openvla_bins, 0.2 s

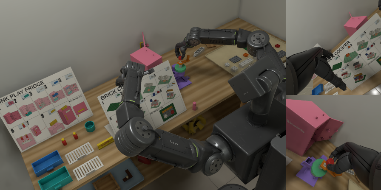R 210 -215 1573, 7 72 70, -54 -56 63, 14, tips 12 26 104, 20 53 106, 5 52 105, -9 35 47, -18 35 43. L -56 -23 1225, 11 70 70, 54 55 -64, 81, tips 13 10 103, 18 -89 104, 3 -90 105, -11 -90 102, -24 -88 86. Base. Camera 1178, -10 -70 -70

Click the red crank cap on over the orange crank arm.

129 133 133 128 128 128 1 128 128 128 128 128 128 128 128 128 128 128 128 128 128 128 128 128 128 128 128 128 255 128 128 128 128 128 128 128 128 128 128 128 128 128 128 128 128 128 128
